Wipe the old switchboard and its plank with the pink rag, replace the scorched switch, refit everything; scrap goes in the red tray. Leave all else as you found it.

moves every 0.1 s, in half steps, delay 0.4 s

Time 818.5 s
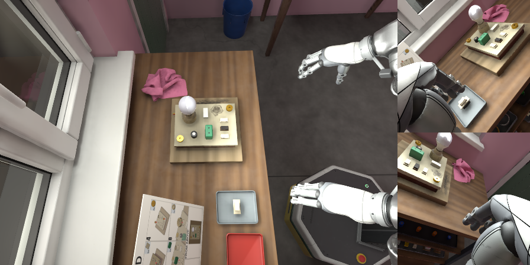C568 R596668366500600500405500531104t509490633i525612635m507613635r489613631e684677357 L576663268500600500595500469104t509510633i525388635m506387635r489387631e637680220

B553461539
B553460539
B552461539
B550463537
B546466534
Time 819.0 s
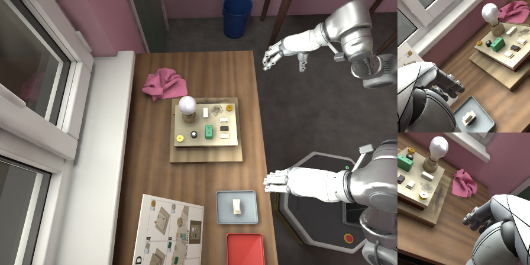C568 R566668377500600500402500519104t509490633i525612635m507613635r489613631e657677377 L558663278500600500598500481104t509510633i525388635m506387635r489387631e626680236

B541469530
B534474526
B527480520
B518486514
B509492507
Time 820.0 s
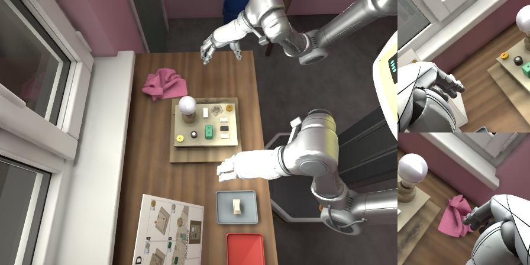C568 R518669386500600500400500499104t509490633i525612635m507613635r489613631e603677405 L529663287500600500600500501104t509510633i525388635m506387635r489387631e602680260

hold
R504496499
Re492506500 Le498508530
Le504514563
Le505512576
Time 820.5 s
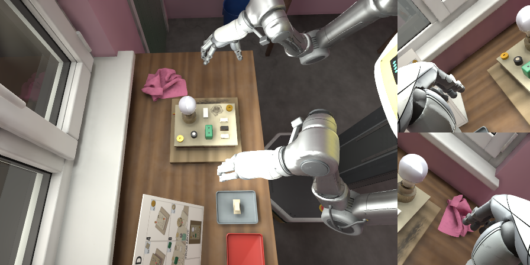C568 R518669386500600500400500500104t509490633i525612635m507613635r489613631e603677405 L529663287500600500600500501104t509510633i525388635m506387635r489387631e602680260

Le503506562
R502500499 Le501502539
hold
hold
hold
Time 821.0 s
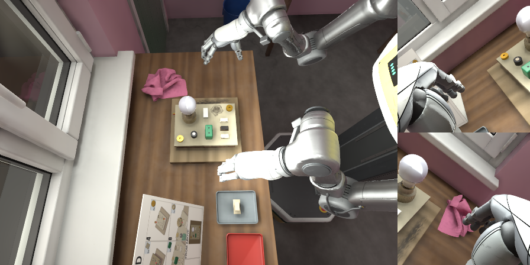C568 R518668386500600500400500500104t509490633i525612635m507613635r489613631e601679405 L529663287500600500600500501104t509510633i525388635m506387635r489387631e603682271

L499500498500502500500
L495500497499506502500
L486502494495514504500e489502468
L476504490493520506500e482500445
L467504487493528506500e477498429
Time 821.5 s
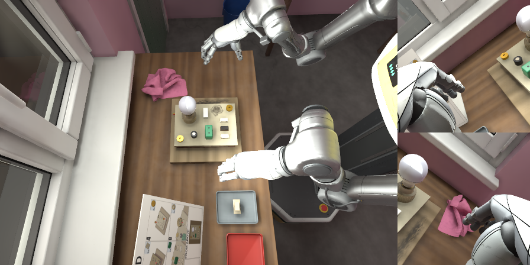C568 R518668386500600500400500500104t509490633i525612635m507613635r489613631e601680405 L529663287500600500600500500104t509510633i525388635m506387635r489387631e603682276

L462504484492534507500e473492414
L460504483490538507500e470486398
L460504478492542507500e469478386
L463502473493544504500e471468377
L468498468494546502500e471454371
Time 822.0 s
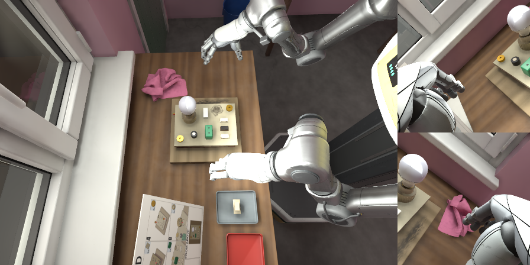C568 R518668386500600500400500500104t509490633i525612635m507613635r489613631e601680405 L523665285496600494598503482104t509510633i525388635m506387635r489387631e600682265

L474496462496544499500e474440366
L479490458497542497500e476428367
L487482454500538494500e480418373
L494474452504534493500e486408379
L503466451506530492500e493404390
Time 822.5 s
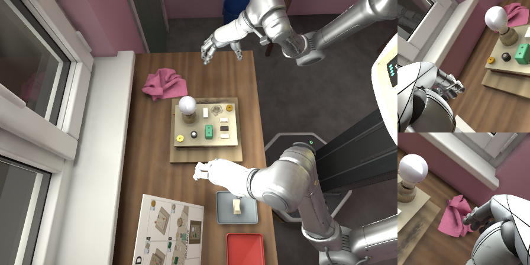C568 R518668386500600500400500500104t509490633i525612635m507613635r489613631e601680405 L512665278490599488583502444104t509510633i525388635m506387635r489387631e591674235

L507460452506524492500e497400403
L510456455508520491500e501402418
R502498501 L512454461510514491500e505406432
L511454468508510491500e507414444
L513458473508508493500e507428458
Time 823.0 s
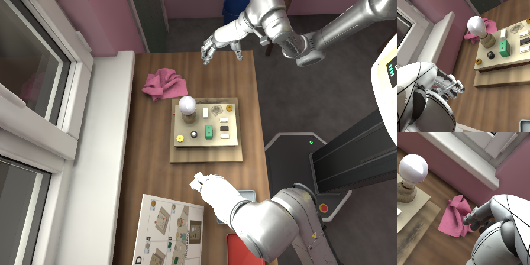C568 R518668386500600500400500500104t509490633i525612635m507613635r489613631e601680405 L510660266492599491561498421104t509510633i525388635m506387635r489387631e586652202

L511464480507506494500e508444469
L509472487505502496500e505458480
L507482494e503476489
hold
L502496499
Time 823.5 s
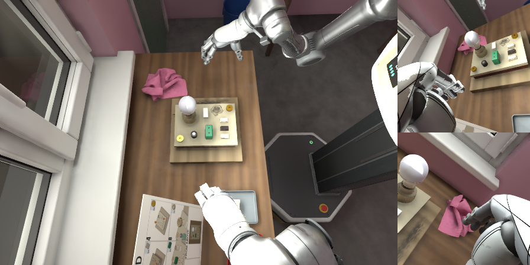C568 R518668386500600500400500500104t509490633i525612635m507613635r489613631e601680405 L513649257498600498551499414104t509510633i525388635m506387635r489387631e588628184

hold
hold
hold
L503498503500502500500
hold
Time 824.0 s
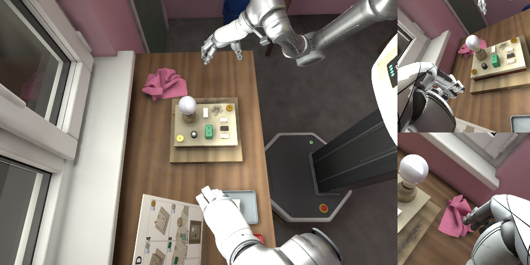C568 R518668386500600500400500500104t509490633i525612635m507613635r489613631e601680405 L513646255500600500551500414104t509510633i525388635m506387635r489387631e589622181

R499500504502494499500
R492504509504486499500e493490527
R488508516506478498500e493484548
R484510523510468497500e492476565
R482510530511460495500e490464582
R482508539508454493500e491452596
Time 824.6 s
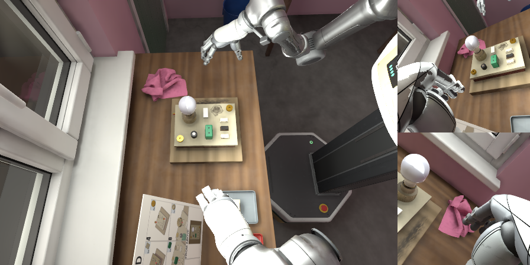C568 R518669386501600501400501496104t509490633i525612635m507613635r489613631e600680406 L513646255500600500550500414104t509510633i525388635m506387635r489387631e589622181

R484504546507450494500e491440605
R486498554505450494500e494428610
R491490561502450493500e497414611
R498478563498452492500e498402609
R501466562494458493500e502394601
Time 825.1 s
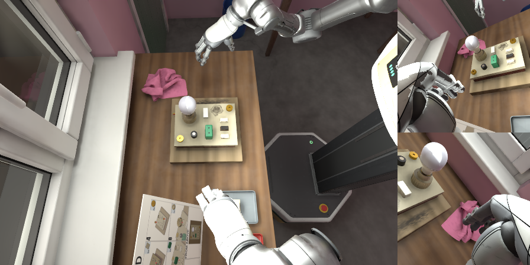C568 R513672394504599511408508462104t509490633i525612635m506613635r489613631e598671425 L513646255500600500550500414104t509510633i525388635m506387635r489387631e589622181

R503454562491464496500e507388590
R504442557487470500500e510388576
R506434550485476500500e510392564
R506434542486480502500e511400551
R505436532487486504500e511412538
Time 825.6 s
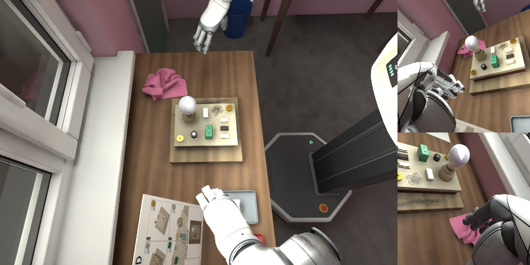C568 R511667410505599514433513427104t509490633i525612635m506613635r489613631e598648454 L513646255500600500550500414104t509510633i525388635m506387635r489387631e589622181

R505444524488490503500e510430526
R503456518492494502500e505446517
R503472510494496502500e503468510
R503486503
hold
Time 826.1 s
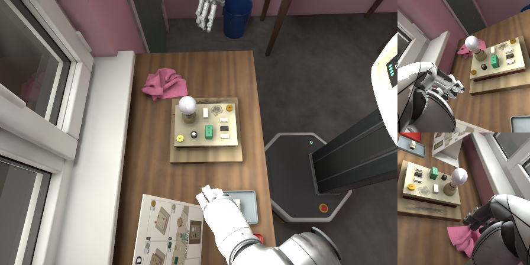C568 R512651421501600503448503414104t509490633i525612635m506613635r489613631e602620470 L513646255500600500550500414104t509510633i525388635m506387635r489387631e589622181

hold
R502498499
hold
hold
R504496499
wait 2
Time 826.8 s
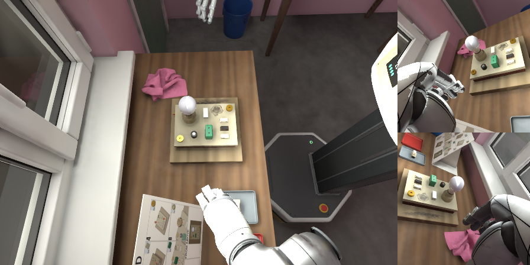C568 R512646423500600500451500413104t509490633i525612635m506613635r489613631e603612473 L513646255500600500550500414104t509510633i525388635m506387635r489387631e589622181

R473524479500512500500t500501500i500499500m500499500r500499500
R442550458500526500500t501504501i500496501m500496500r500496500
R427562448501530502500t501507501i500493501m500492500r500493500
R427562448501530502500t501509500i500491500m500490500r500490500 L499500498
R431560447501530502500t502510500i500490500m500489500r500489500
R432560447501530504500t502510500i500491499m500489500r500489500
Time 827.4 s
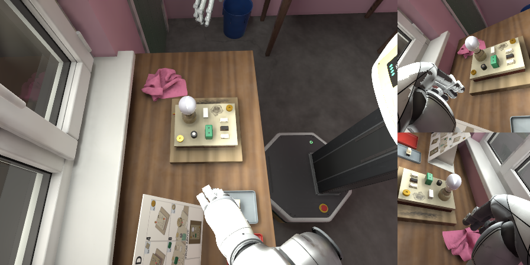C568 R508649420501600500445500416104t509491633i525611635m506612635r489613631e601613472 L514646255500600500550500414104t509510633i525388635m506387635r489387631e589622181

R431560449501530504500t500505500i500498500m500498500r500495500
R429560450501530504500t501525499i499487500m500492499r500496500
R429562448501530504500t500502500i500498500m500498500
R431562447501530504500t500507500i500496500m500497500r500498500
R431560449501530504500t499492500m500499501r500497500
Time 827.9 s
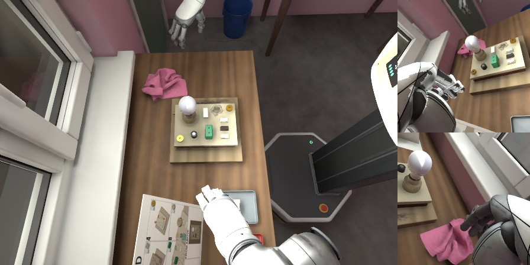C568 R488667407502600500424501435076t511505634i525597635m506597635r489597631e586629461 L513646255500600500550500414104t509510633i525388635m506387635r489387631e589622181

R434556452501528504500t499495500i500501500m500500501r500499500
R459536468501518504500m500501500
Rm500501500
hold
R504498501501500502500
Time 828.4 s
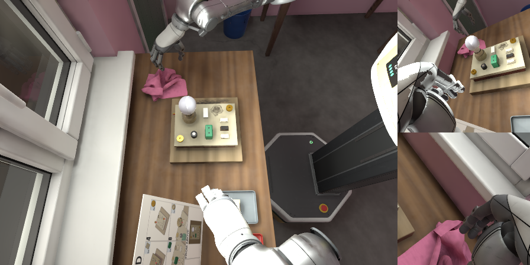C568 R469683393501600499409501458064t512512634i525592636m506593635r489594631e572642442 L513646255500600500550500414104t509510633i525388635m506387635r489387631e589622181

R502506501
R501542502
R501582502
R501600502
R502598501
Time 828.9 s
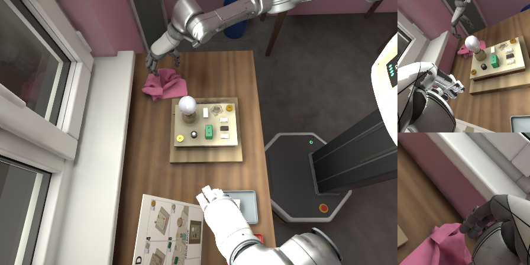C568 R465686391500600500407500463069t512509634i525593636m507594636r489594631e569646436 L513646255500600500550500414104t509510633i525388635m506387635r489387631e589622181

R504574501
R502544501
R502520501
hold
hold
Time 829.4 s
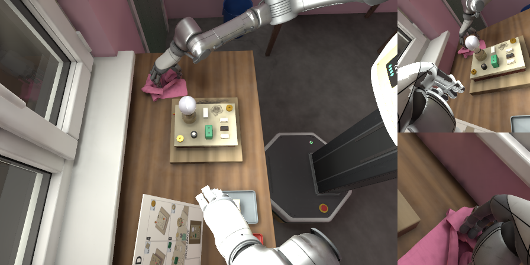C568 R465709391501600500407501463069t512508634i525593636m507594636r489594631e571653430 L513646255500600500550500414104t509510633i525388635m506387635r489387631e589622181

Ri500499500m500498500r500498500
Rt501503500i500496500m500495500r500495500
hold
Ri500496500m500495500r500495500
Rt501503500i500496500m500495500r500495500
Rt501504500i500495500m500495500r500495500
Ri500495500m500494500r500495500
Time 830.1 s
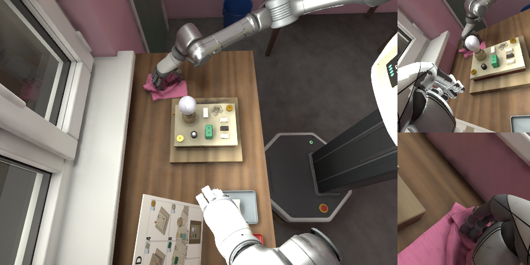C568 R465713391500600500407500463068t512509634i524592636m506593636r489592631e572655429 L513646255500600500550500414104t509510633i525388635m506387635r489387631e589622181

Rt501504500i500495500m500494500r500495500
Rt501504500i500495500m500494500r500495500
Rt501504500i500495500m500494500r500495500
Rt501504500i500494500m500494500r500495500
Rt501505500i500494500m500494500r500495500
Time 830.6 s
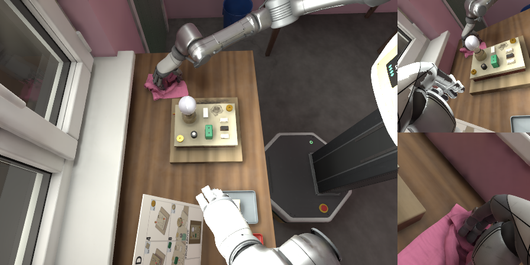C568 R465713391500600500407500463056t512513634i524586636m506585636r489584631e572655429 L513646255500600500550500414104t509510633i525388635m506387635r489387631e589622181

Rt501505500i500494500m500494500r500495500
Rt501505500i500494500m500494500r500495500
Rt501505500i500494500m500494500r500495500
Rt501505500i500494500m500494499r500495500
Rt501505500i500494500m500493499r500495500
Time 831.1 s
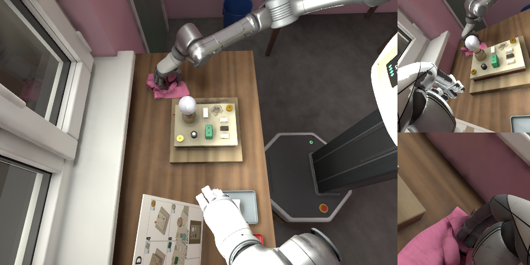C568 R465713391500600500407500463042t513519634i524578636m506576636r489577631e572655429 L513646255500600500550500414104t509510633i525388635m506387635r489387631e589622181

Rt501505500i500494500m500494500r500495500
Rt501506500i500493500m500495500r500495500
Rt501506500i500493500m500494500r500495500
Rt501506500i500493499m500494499r500495500
Rt501506500i500493500m500494500r500495500
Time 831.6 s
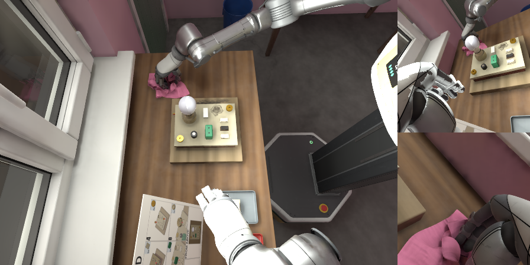C568 R465713391500600500407500463027t514525634i525569636m506567635r489569631e572655429 L513646255500600500550500414104t509510633i525388635m506387635r489387631e589622181

Rt501507500i500493500m500494500r500495500
Rt501507500i500494500m500494500r500494500
Rt501508499i500492498m500493499r500494500
Rt501509499r500494500
R502500499t501512497i499494498m500496498r500495499
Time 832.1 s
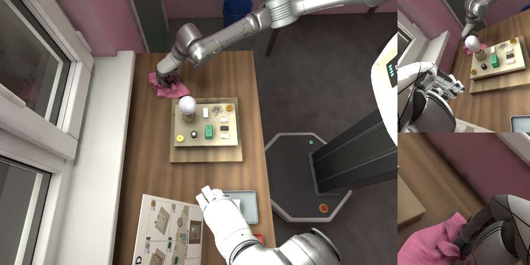C568 R465713391500600500407500463012t515532635i525560636m506559636r489561632e572655429 L513646255500600500550500414104t509510633i525388635m506387635r489387631e589622181

Rt503528490i496487494m499491495
Rt506542480i493479489m499486492
Rt506545477i493476488m498485492
Rt506544477
Rt506544478
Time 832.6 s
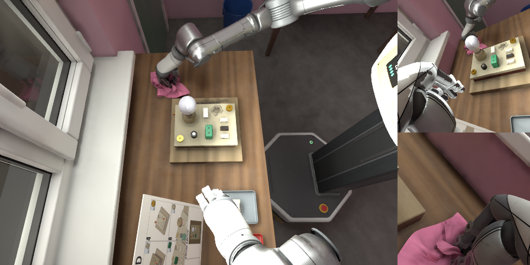C568 R465712391500600500407500463003t516535636i525553635m507555637r489554632e572654429 L513646255500600500550500414104t509510633i525388635m506387635r489387631e589622181

Rt506545477m497484492
Rt506545477
Rt506545477
Rt506545477
Rt506545477
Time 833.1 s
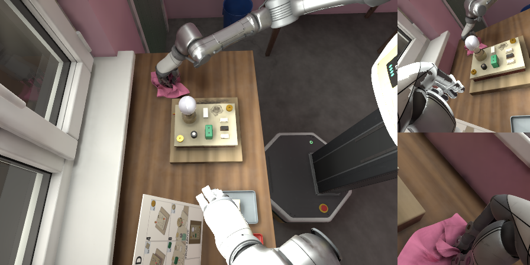C568 R465712391500600500407500463000t516537635i525552635m509554636r489554632e571654429 L513646255500600500550500414104t509510633i525388635m506387635r489387631e589622181

R502496501t506545477m500485491
R502458501500502500500t506545477
R504418501500504500500t506545477
R516402489500504500500t506545477
R533408476500506500500t506545477
R552426458500510500500t506545477
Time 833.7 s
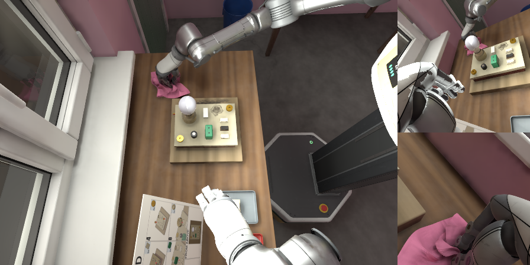C568 R465712391500600500407500463000t516537635i525552635m505554637r489553631e571654429 L513646255500600500550500414104t509510633i525388635m506387635r489387631e589622181

R568444447500512500500t506545476
R574456441499510498500t506545476
R576460438499510498500t506545476
R578462438499510498500t506545477
R578462438499510498500t506545477
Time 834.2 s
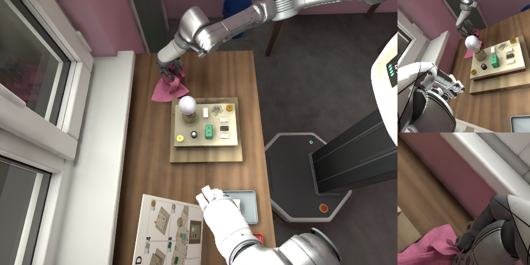C568 R472690386499600500405499469000t516537635i525552635m506553636r489552631e574652434 L513646255500600500550500414104t509510633i525388635m506387635r489387631e589622181

R578462438499508498500t506545476
R577464436499508498500t506545476
R580468437501512498500t506545476
R578482438501512498500t506545476
R558522454499510498500t506545476
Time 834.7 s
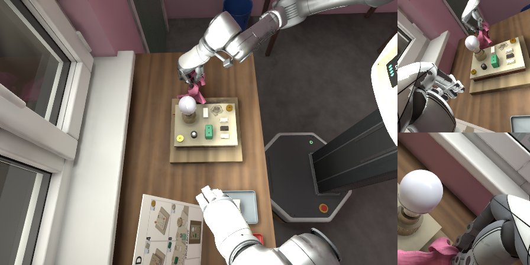C568 R492680370499600500402499478000t516538635i525552635m506554636r489552631e580659431 L513646255500600500550500414104t509510633i525388635m506387635r489387631e589622181

R534562473499508498500t506545476
R518572489t506545476
R506562498500502500500t506545476
R502556501t506545476e524508505
R502554501t506545476e521506507
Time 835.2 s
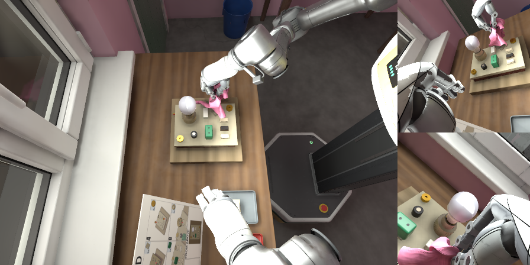C568 R511676354499600500401499488000t516538635i525552635m506554636r489552631e582667421 L513646255500600500550500414104t509510633i525388635m506387635r489387631e589622181

R502532501t506545476
R502510501t506545476
Rt506545476
Rt506545476
Rt506545476
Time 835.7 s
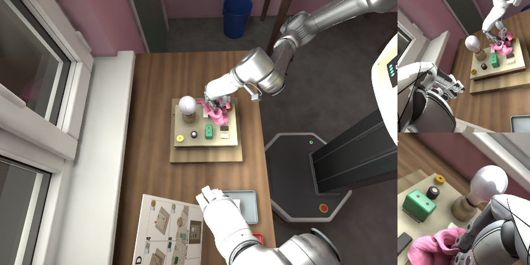C568 R512693353500600501400500490000t516538635i525552635m506554636r489552631e591671420 L513646255500600500550500414104t509510633i525388635m506387635r489387631e589622181

Rt506545476
R503500503t506545476
R501500504t506545476
Rt506545476
Rt506545476
Rt506545476
Rt506545476
Rt506545476
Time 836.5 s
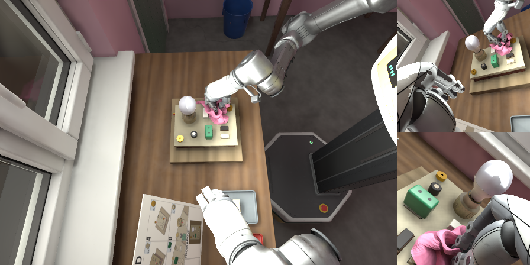C568 R513695353500600500400500490000t516538635i525552635m506554636r489552631e592671421 L513646255500600500550500414104t509510633i525388635m506387635r489387631e589622181

R502500501t506545476
R502502501t506545476
Rt506545476
R502502501t506545476
R500504508t506545476
R495502520t506545476
R498502523t506545477
R509502516t506544477
R516502499t506544477
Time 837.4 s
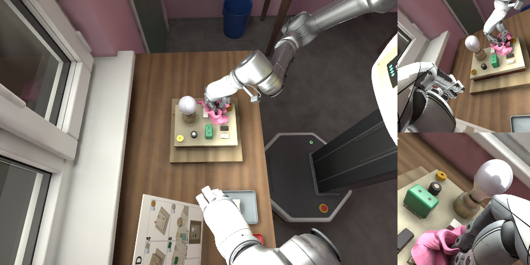C568 R513695353500600500400500490000t516538635i525552635m506553636r489552631e592671420 L513646255500600500550500414104t509510633i525388635m506387635r489387631e589622181

R516504485t506544477
R509504474t506544477
R500502471t506544477
R491502478t506545477
R486502489t506545477
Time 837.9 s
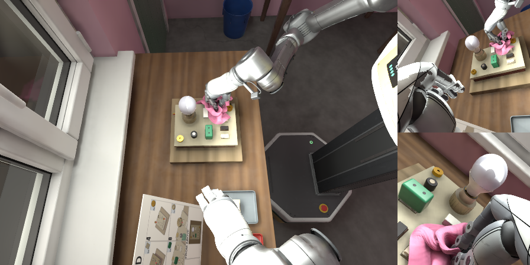C568 R514695355500600500400500490000t516538635i525552635m506553636r489552631e594671422 L513646255500600500550500414104t509510633i525388635m506387635r489387631e589622181

R487502504t506545477
R489504520t506544476
R494504531t506544476
R502504535t506545477
R510504528t506545477
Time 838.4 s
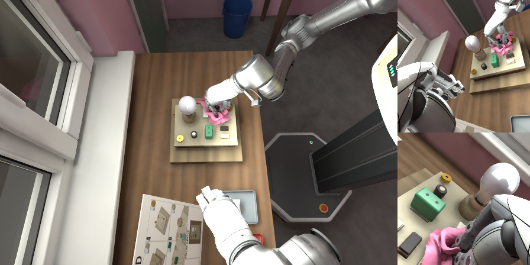C568 R512696350500600501400500490000t516538635i525552635m506553636r489552631e591672418 L513646255500600500550500414104t509510633i525388635m506387635r489387631e589622181

R517502516t506544477
R518502499t506544476
R516504483t506544476
R509504472t506544476
R500502471t506544477
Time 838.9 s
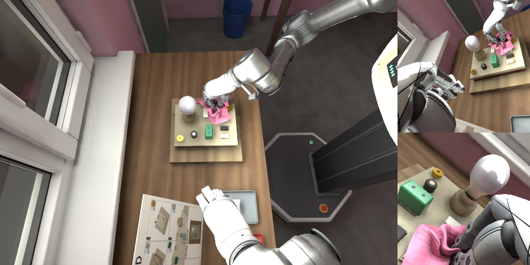C568 R512696356500600500400500490000t516538635i525552635m506554636r489552631e593671422 L513646255500600500550500414104t509510633i525388635m506387635r489387631e589622181

R493504477t506544477
R486504487t506544477
R485502504t506544477
R489502520t506544477
R494504531t506544477
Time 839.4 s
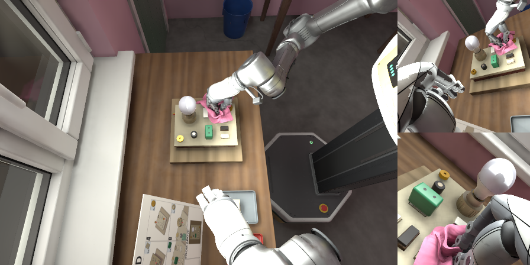C568 R514696351500600501400500490000t516538635i525552635m506553636r489552631e593673419 L513646255500600500550500414104t509510633i525388635m506387635r489387631e589622181

R502504535t506544477
R510502528t506544477
R517502516t506544477
R518504499t506544477
R516504483t506544477
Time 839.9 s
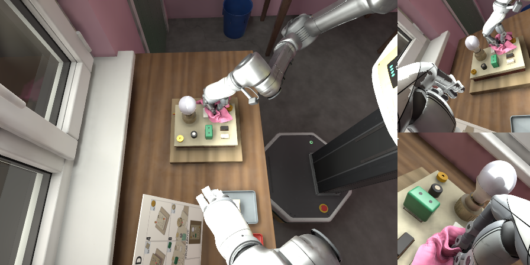C568 R511696353500600500400500490000t516538635i525552635m507553636r489552631e592672419 L513646255500600500550500414104t509510633i525388635m506387635r489387631e589622181

R509504474t506544477
R500502471t506544477
R493502477t506544477
R488504489t506544477
R487502504t506544477
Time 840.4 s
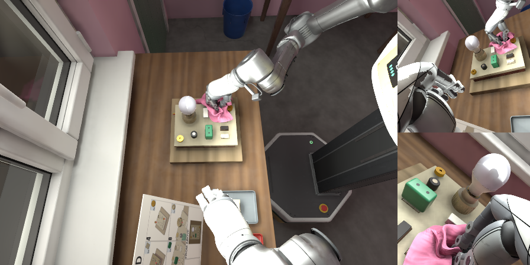C568 R514696354499600500400499490000t516538635i525552635m506554636r489552631e595672421 L513646255500600500550500414104t509510633i525388635m506387635r489387631e589622181

R487502520t506544477
R494502531t506544477
R502502535t506544477
R510504528t506544477
R517504514t506544477
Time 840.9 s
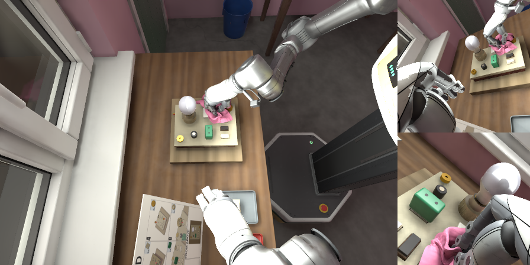C568 R512696350500600501400500490000t516538635i525553635m506553636r489552631e592673417 L513646255500600500550500414104t509510633i525388635m506387635r489387631e589622181

R518502499t506544477
R516504483t506544477
R509504474t506544477
R500504471t506544477
R493504477t506544477
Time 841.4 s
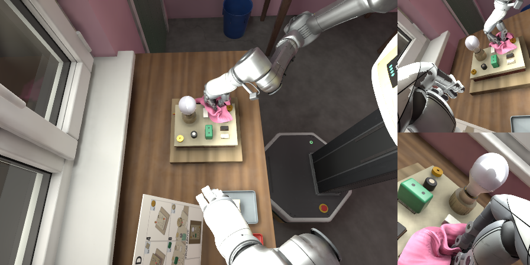C568 R512696356500600500400500490000t516538635i525552635m506554636r489552631e594672421 L513646255500600500550500414104t509510633i525388635m506387635r489387631e589622181

R486504489t506544477
R485502504t506544477
R489502520t506544477
R492504523t506544477
Rt506544477
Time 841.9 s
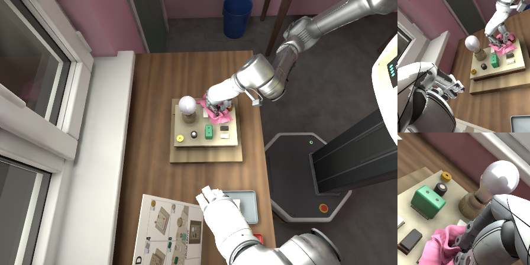C568 R513696350500600501400500490000t516538635i525553635m506553636r489552631e593673417 L513646255500600500550500414104t509510633i525388635m506387635r489387631e589622181

Rt506544477
Rt506544477
Rt506544477
R505488509t506544477
R513458517498502499500t506544477
